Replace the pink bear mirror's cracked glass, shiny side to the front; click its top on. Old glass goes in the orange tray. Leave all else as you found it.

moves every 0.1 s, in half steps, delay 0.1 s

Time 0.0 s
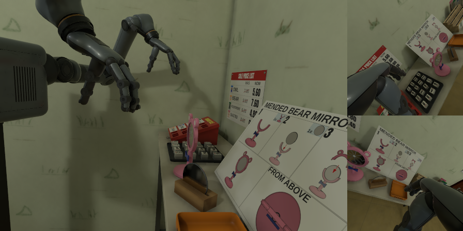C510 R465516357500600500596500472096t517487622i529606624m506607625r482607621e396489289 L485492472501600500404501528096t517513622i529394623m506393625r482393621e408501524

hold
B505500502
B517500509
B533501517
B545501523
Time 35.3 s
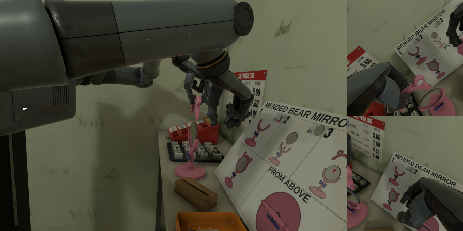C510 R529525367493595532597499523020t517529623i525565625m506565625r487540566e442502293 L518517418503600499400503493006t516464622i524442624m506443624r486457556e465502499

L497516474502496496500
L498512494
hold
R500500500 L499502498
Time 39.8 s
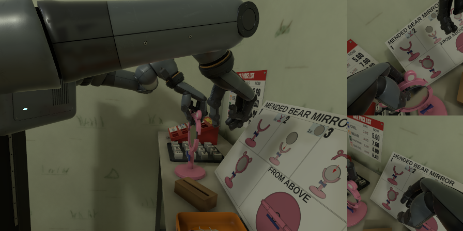C510 R529524367493595532597499523020t517529623i525565625m506565625r487540566e442503293 L517534415509600497401508490000t517460621i524445623m506446622r486457556e463509500

hold
Lt504471485i499517493
L501518502
L501508502
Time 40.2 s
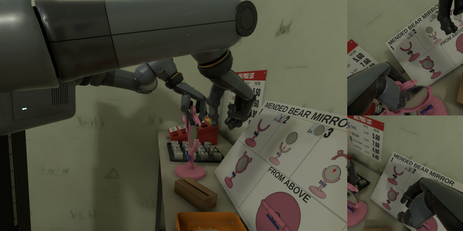C510 R529524367493595532597499523020t517529623i525565625m506565625r487540566e442503293 L517534415509600497401509490000t517460621i524446624m506446622r486457556e463509500

L501500502
L501492502
L500492500
hold
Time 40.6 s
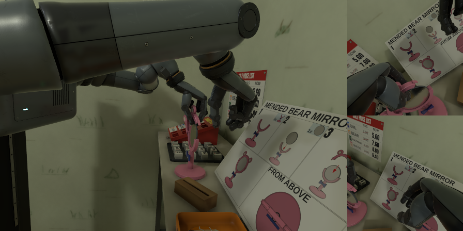C510 R530525367493595532597500523020t517529623i525565625m506565625r487540566e442503293 L518533415507600497401507490000t517460621i524446624m506446623r486457556e463509500

hold
hold
hold
L500510500
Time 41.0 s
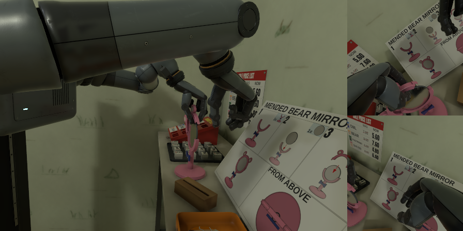C510 R529525367493595532597500523020t517529623i525565625m506565625r487540566e442503293 L518533415508600497401507490000t517460621i524446624m506447623r486457556e463508500

L498518501
L498514501
hold
hold
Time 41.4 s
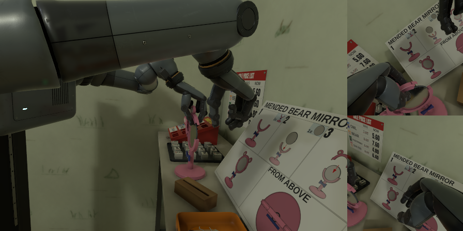C510 R529524367493595532597499523020t517529623i525565625m506565625r487540566e442503293 L517534415509600497401508490000t517460621i524446624m506446623r486457556e463509500

hold
hold
R501500502501502502500
R504500502504506502500
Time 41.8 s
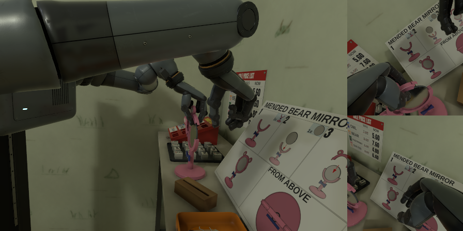C510 R529525367493594532597500523020t517529623i525565625m506565625r487540566e442503293 L517534415509600497401508490000t517460621i524446624m506446623r486457556e463509500

R507502502507510502500
R507504502508512501500
R508502504511516501500
R509502505515518503500e496496495
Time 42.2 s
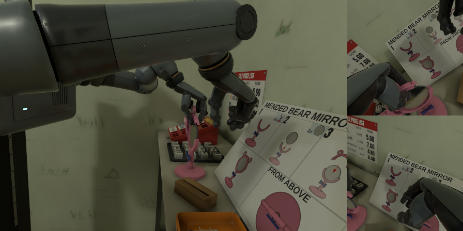C510 R530525368495592539599500513020t517529623i525565625m506565625r487540566e442504292 L517534415509600497401508490000t517460621i524446624m506447623r486457556e463509500

R509502505517522505500e495492494
R509502505519526505500e490500490
R511504507524528504500e490500490
R512504506527528504500e490498490
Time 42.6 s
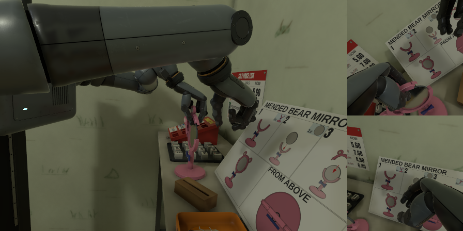C510 R533525369501585553600502495020t517529623i525565625m506565625r487540566e440503290 L517534415509600497401508490000t517460621i524446624m506447623r486457556e463509500

R512500506529530504500e490498490
R512500506533532506500e490498490
R512502506536532507500e490496490
R511502504539534507500e484498487
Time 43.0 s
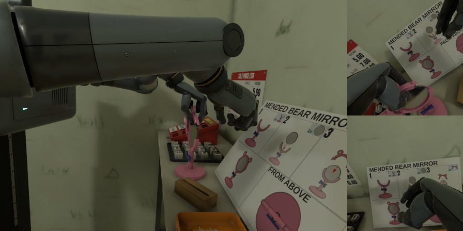C510 R535524371512570571596510473020t517529623i525565625m506565625r487540566e438502288 L517534415509600497401508490000t517460621i524446624m506447623r486457556e463509500

R508500504543534509500e483498485
R506500501547532511500e483496485
R504498499551532512500e484496487
R502498499555532514500e486494489
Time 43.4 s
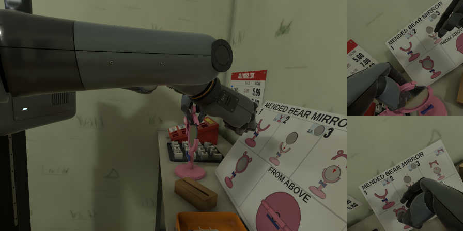C510 R537523372528543586585530457020t517529623i525565625m506565625r487540566e434501285 L517534415509600497401508490000t517460621i524446624m506447623r486457556e463509500

R499500498558528515500e480498485
R495500497559526516500e483498488
R491502495562526519500e483492488
R487504493563524521500e483492488
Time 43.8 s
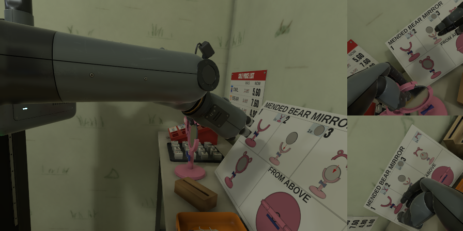C510 R536522371544507590571559461020t517529623i525565625m506565625r487540566e430500283 L517534415509600497401508490000t517460621i524446624m506447623r486457556e463509500

R485504491565520522500e479498486
R481506490567516525500e481496490
R477508490568514527500e480492488
R474512490568512530500e481496490
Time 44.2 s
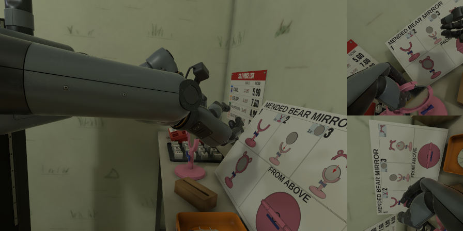C510 R532521369557473577554583489020t517529623i525565625m506565625r487540566e426499280 L517534415509600497401508490000t517460621i524446624m506447623r486457556e463509500

R472512491569508531500e480494488
R470514491568506533500e480490491 Li499516492m500516491
R467516491566504534500e480492491 Le498506501
R465516495566500534500e478496489
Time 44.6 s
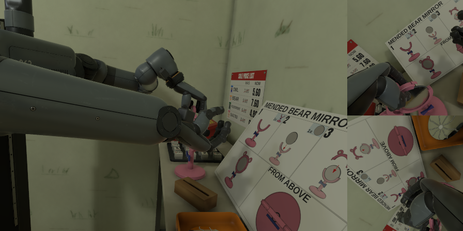C510 R525523366570454554533588533020t517529623i525565625m506565625r487540566e421498277 L517534415509600497401508490000t517460621i524446624m506447623r486457556e463509500

R463516496566498537500e481490490
R462518497562496538500e482488491
R463516499560494536500e485492491
R462516500559492537500e481496492
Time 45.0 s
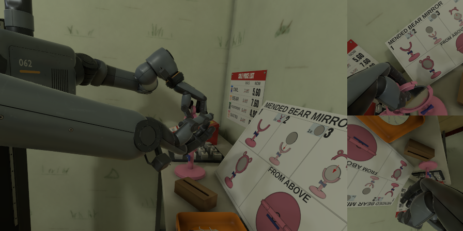C510 R517527364582454533510568572020t517529623i525565625m506565625r487540566e417497276 L517534415509600497401508490000t517460621i524446624m506447623r486457556e463509500

R462516500556492537500e482496494
R462514500552490535500
R463512505548488533500
R464510506545488533500
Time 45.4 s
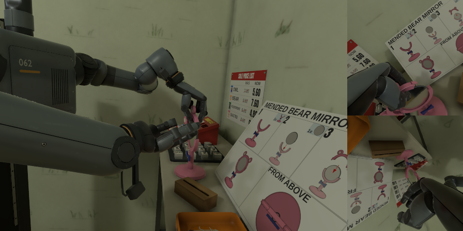C510 R508530364591466523489534593020t517529623i525565625m506565625r487540566e413495274 L517534415509600497401508490000t517460621i524446624m506447623r486457556e463509500

R465508505544488532500
R467506504540490530500
R470506504534490526500
R473504504530488524500
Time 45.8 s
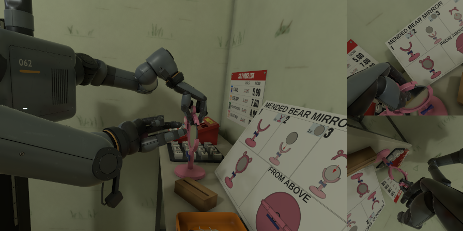C510 R501532365596481522478501597020t517529623i525565625m506565625r487540566e410494273 L517534415509600497401508490000t517460621i524446624m506447623r486457556e463509500

R475502505528490521500
R478500505524492517500
R481502502520492515500
R486502501516494513500
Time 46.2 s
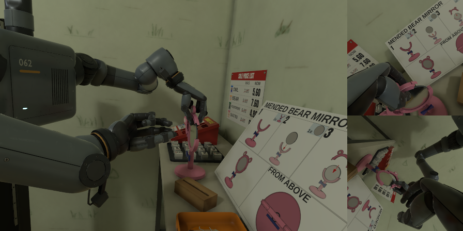C510 R495532366596490526472479594020t517529623i525565625m506565625r487540566e408494273 L517534415509600497401508490000t517460621i524446624m506447623r486457556e463509500

R490500503510494510500
R494502502507496505500
R498500501
R501500502501500502500
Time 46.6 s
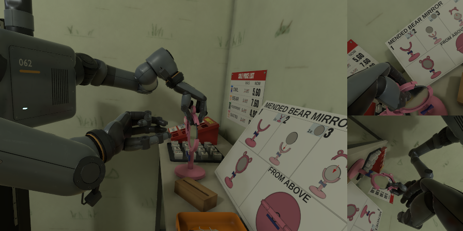C510 R494533366596493528471472592020t517529623i525565625m506565625r487540566e408493273 L517534415509600497401508490000t517460621i524446624m506447623r486457556e463509500

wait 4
R503502500
hold
hold
hold
R501502520t500495500i500505500m500505500
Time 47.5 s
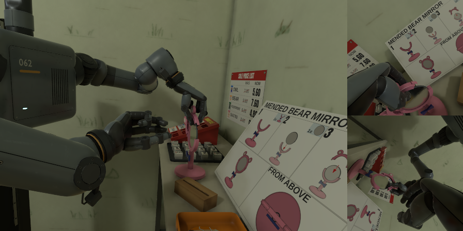C510 R494533366596493528471472592020t517529623i525565625m506565625r487540566e408493273 L517534415509600497401508490000t517460621i524446624m506447623r486457556e463509500

R500506544t500489500i501510500m500510500
R500510570t500486500i501514500m500514500
R501510587499500498500
R499512597
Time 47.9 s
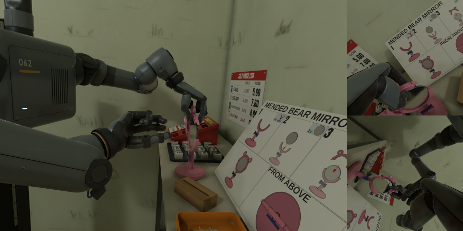C510 R494534378596493528471472592043t517517624i526577625m506577625r487540566e417502276 L517534415509600497401508490000t517460621i524446624m506447623r486457556e463509500

R498512602
R498512605
R496512603
R496512603497500500500e550576565
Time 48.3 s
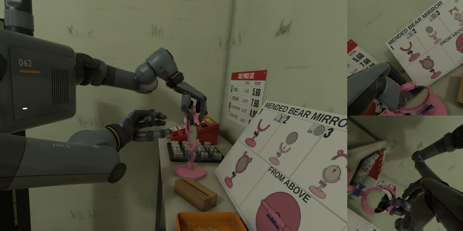C510 R493536400596492528471473592050t516514623i527580625m506580625r487540566e428521286 L517534415509600497401508490000t517460621i524446624m506447623r486457556e463509500

R498512602
R504512594
R511510584
R518506560
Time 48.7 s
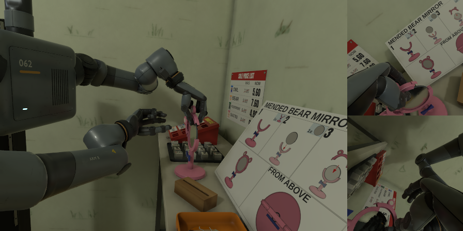C510 R494539421596492528471474592050t516514623i527580625m506580625r487540566e437534302 L517534415509600497401508490000t517460621i524446624m506447623r486457556e463509500

R522502536
R518502516
R508502504500498500500
hold
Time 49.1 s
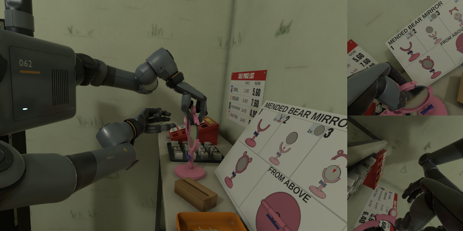C510 R497539428596492528471474592050t516514623i527580625m506580625r487540566e440536307 L517534415509600497401508490000t517460621i524446624m506447623r486457556e463509500

hold
R517500505t500504500i500497500m500497500
R533498509498502501500i500499500m500498500
R540498511t501508499i500497500m500497499r500500498
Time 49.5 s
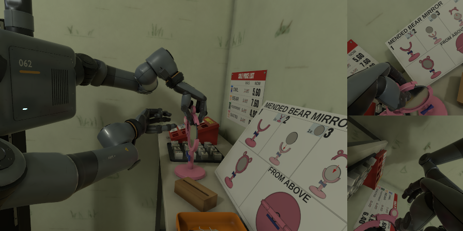C510 R499539429596492528471474592047t516516623i526579625m506579625r487540566e442535308 L517534415509600497401508490000t517460621i524446624m506447623r486457556e463509500

R539500510t500501500i500499500m500499500r500500501
R531500506t500503500i500497500m500497500r500501500e516486510
R521500504t500498500i500498500m500499500r500500501e512488508
R517500505t500498500i500499500e508492507 Lt505470484i499515493m500516490
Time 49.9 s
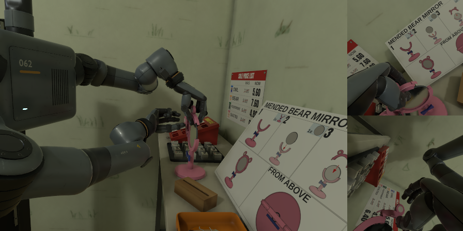C510 R506539431596493528471474592040t517520623i526577625m506576625r487541566e445533311 L517534415509600497401508490000t517460621i524446624m506447623r486457556e463509500

R517500505
R517500505
R514500504
R508500504
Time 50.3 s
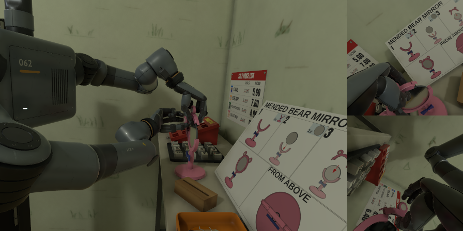C510 R510539431596493528471474592042t517518623i526576625m506576624r487540566e446532312 L517534415509600497401508490000t517460621i524446624m506447623r486457556e463509500

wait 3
Rt500501500i500499500
R503500500t500505500i500497500m500498500r500500499
Rt500502500r500500501
Rt500504500i500495500m500495500r500500501
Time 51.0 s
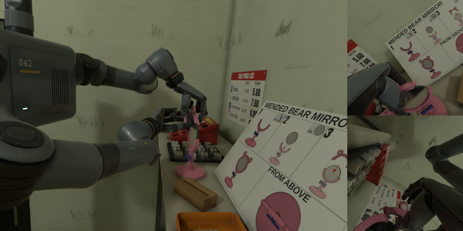C510 R510538432596493528471474592038t517520623i526574625m506575624r487540566e446532313 L517534415509600497401508490000t517460621i524446624m506447623r486457556e463509500

Rt500503500i500495500m500495500
Ri500495500m500495500
Rt500498500i500500499m500495500
Rt500503500i500498500m500499500r500500499
Rt501507499i500496499m500499499r500500498
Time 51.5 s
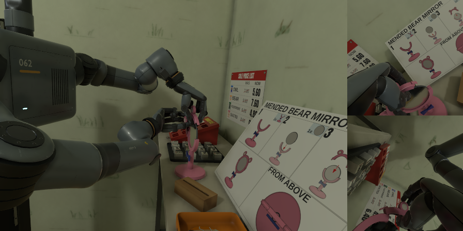C510 R510538432596493528471474592034t517520624i526571625m506570625r487540567e447532313 L517534415509600497401508490000t517460621i524446624m506447623r486457556e463509500

Rt501509499m500499499r500500497
Rm500498499r500500497
Ri500495499m500496499r500500497
Rr500500497
Rt500508499r500500497
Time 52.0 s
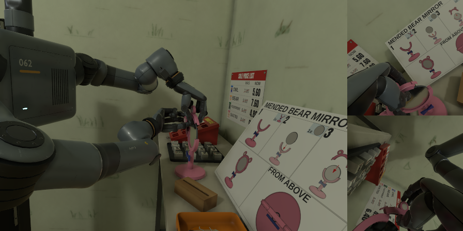C510 R510538432596493528471474592032t517522624i526570625m506570624r487540563e447532313 L517534415509600497401508490000t517460621i524446624m506447623r486457556e463509500

Rr500500497
Rr500500497 L500506500
Ri500494499 L500502500t503477489i499511495m500512493
Rt501509498r500501498 L501502502t501492497i500504499m500504498
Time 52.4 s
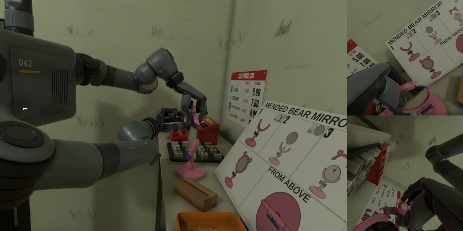C510 R511538432596493528471474592032t517522624i526570625m506570624r487540559e447532313 L517534415508600497401508490000t517460621i524446624m506447623r486457556e463509500

Lt500501500i500499500m500499500
Rm500496499r500501499 Lt500501500i500499500m500499500
Rr500501499 L500502500t500501500i500498500m500499500
Rr500501499 Lt500502500i500498500m500498500
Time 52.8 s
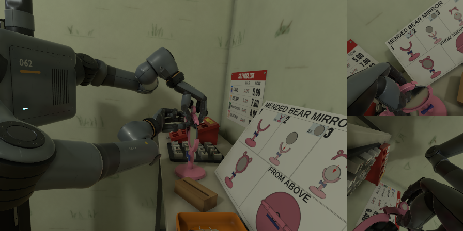C510 R511538432596493528471474592031t517522623i526570625m506570624r487541557e447532313 L517534415508600497401507490002t517463621i524444624m506445623r486457556e463509500

Rr500501499 Lt500506500i501494500m500493500r500501502
Rt501510498m500495499 Lt500514501i501488500m500486500r500501505
Lt499511502m500488501r500501505
Li501493501r500501503
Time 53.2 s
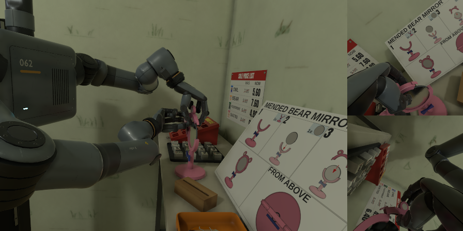C510 R511538432596493528471474592031t517523623i526570625m506570625r486543556e447532313 L517534415508600497401507490021t517472622i525435624m506435623r487458559e463509500

Lr500503505
Lr500502506
L500498500r500501506
L497484500r500499505
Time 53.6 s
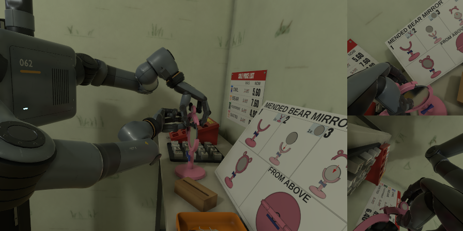C510 R511538432596493528471474592031t517523623i526570625m506570625r486543556e447532313 L517534415508600497401507490029t517476623i526430625m506430624r487461566e463509500

L497468500r500499502
L499454498r500499500
L499446498r500500498
L500436497
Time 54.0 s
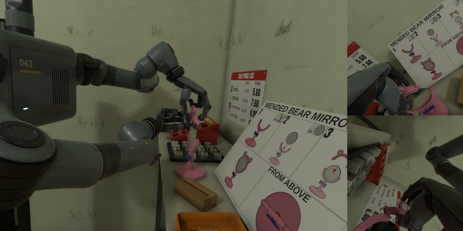C510 R511539432596493528471474592031t517523623i526570625m506570625r486543556e447532313 L517526415508600497401507490029t517476623i526430625m506430624r487460568e465506499

L500430497e514466489
R498494504 L500440497
R496486508 L502456499
R498484504505502503500 L502478499
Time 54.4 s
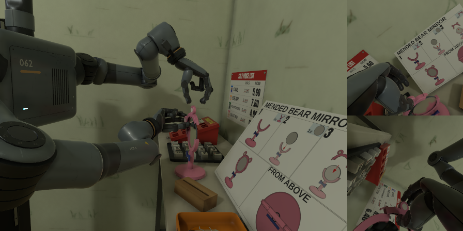C510 R510538432596493528471474592031t517523623i526570625m506570625r486543556e447532313 L517513415508600497401507490029t517476623i526430625m506430624r487460567e467500496

R500486497512502506500
R504486492519502505500
R506486488523504507500
R504486486525506508500
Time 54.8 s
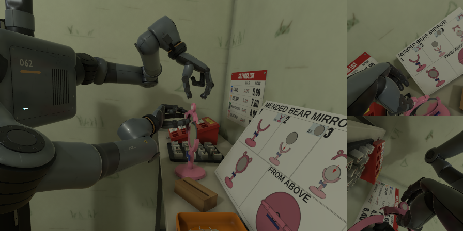C510 R511535431597494525474463589031t517523623i526570625m506570625r486543556e445534313 L517511415507600497401507490029t517476623i526430625m506430624r487460567e468500496

R504484486525506508500
R506484488525504508500
R506486488525504508500
R506486485525506508500
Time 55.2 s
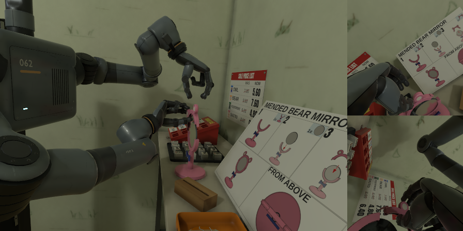C510 R512531428598496521480446582031t517523623i526570625m506570625r486543556e443538314 L517511415508600497401507490029t517476623i526430625m506430624r487460567e468500496

R506486485525506508500
R504486486525504508500
R506486488523504507500
R504488489519504505500
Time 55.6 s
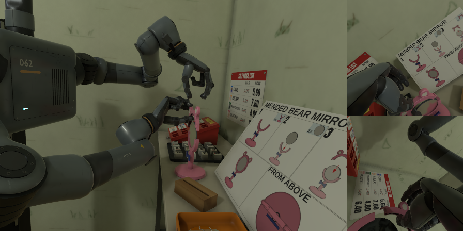C510 R513528425599499517487430570031t517523623i526570625m506570625r486543556e441541315 L517511415508600497401507490029t517476623i526430625m506430624r487460567e468500496

R504492492514504504500e500504503
Re501500502
hold
hold
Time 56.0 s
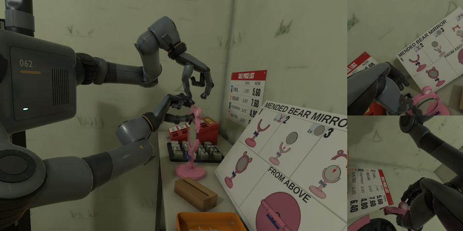C510 R514527424599500514491424564031t517523623i526570625m506570625r486543556e441542316 L517511415508600497401507490029t517476623i526430625m506430624r487460567e468500496

hold
hold
hold
R497498500
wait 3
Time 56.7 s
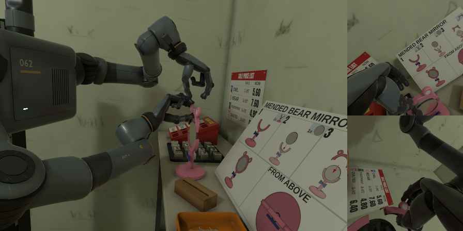C510 R514527424599500514491424565031t517523623i526570625m506570625r486543556e441542316 L517511415508600497401507490029t517476623i526430625m506430624r487460567e468500496

L501512502501498504500t500499500i500501500
L505526503500496510500t501493499i500504499m500502500r500500499
L507534502502496512500t500498500i500502500m500501501
L504534502502496509500t500496499i500503499m500501500
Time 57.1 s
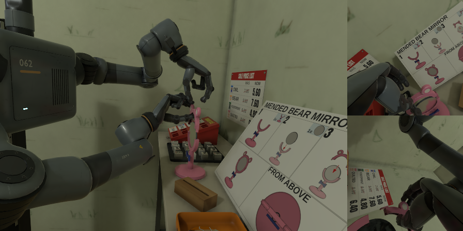C510 R514527424599500514491424565031t517523623i526570625m506570625r486543556e441542316 L518516415502600498401502488024t517472623i525433624m506432624r487460566e468501495

L501534502501498504500t501489497i499506498m500505498r500500498
L500532500t500499500i500501500m500501500r500500501
L498528501t501494499i500503500m500504499r500500499
L498526501t499507502i500500501m500502501r500500501
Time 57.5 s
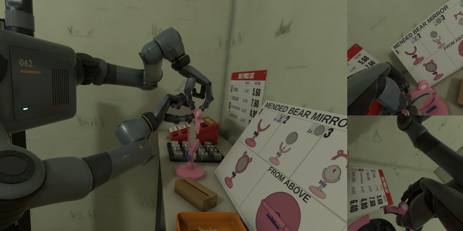C510 R514527424599500514491424565031t518522623i526570625m506569625r486543556e441542316 L518523415500600499401500487016t517467622i525436624m506434624r487460566e467504496

L500516500i500503501m500503501
Li500503501m500503501r500500501
Li500504500m500504500
Li499506500m500505500
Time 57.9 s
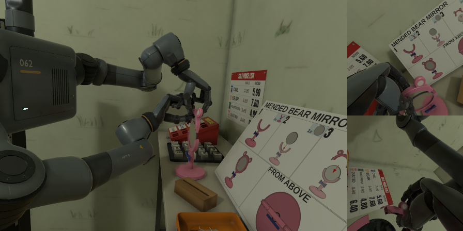C510 R514527424599500514491424565031t517523623i526570625m506569625r486543556e441542316 L518525415500600499401500487017t516473623i525440625m506438625r487460566e467505496

Li499506500m500505500
L500500500i499506500m500505500
Rt499510498m500495498 Li499506500m500505500
Lm500505500
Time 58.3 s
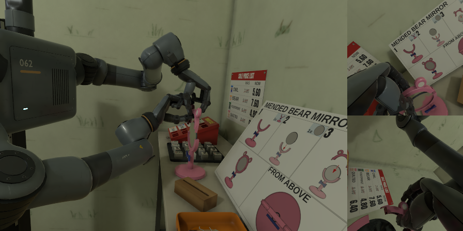C510 R514527424599500514491424565031t517523623i526570625m506569625r486543556e441542316 L518525415500600499401500487012t516473624i524446626m506445625r487460566e467505496

Lt501493499i500504498m500502499
Lt502482495i499509495m500505496r500500498
Lt503472491i499512494m500509494r500500497
Rt501508498i500495499m500496498 Lt503472490i499515494m500511494
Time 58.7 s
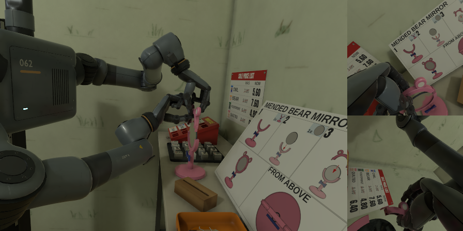C510 R514527424599500514491424565030t516523623i526570625m506570624r486543556e441542316 L518525415500600499401500487007t517470623i524447625m506447623r487460565e467505496

Lt503473490i499516493m500512494r500500497
Li499517493r500500497
Lr500500497
Rt502505500m500498500 Lt502477491m500513494r500500497
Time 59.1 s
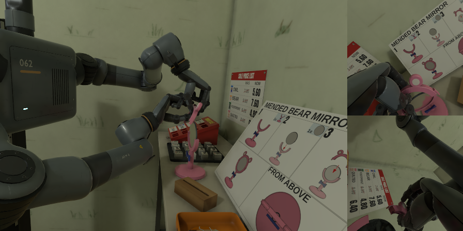C510 R514527424599500514491424565022t516528622i525567624m506566623r486543556e441542316 L518525415500600499401500487000t516461621i524452623m506452621r487460561e467505496

Rt501500501 Lt504481492i499514494m500507497
Rt500499500i500499500 Lr500499497
Ri500501500 Lt504480492m500508496
hold
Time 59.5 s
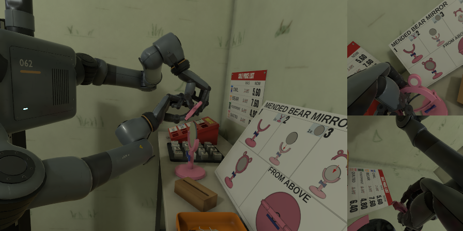C510 R514527424599500514491424565022t517528622i525567624m506566623r486543556e441542316 L518525415500600498401500487000t516461621i524452624m506453622r487459558e467505496

Lt504479492r500499499
hold
Lr500499499
Lt505478491
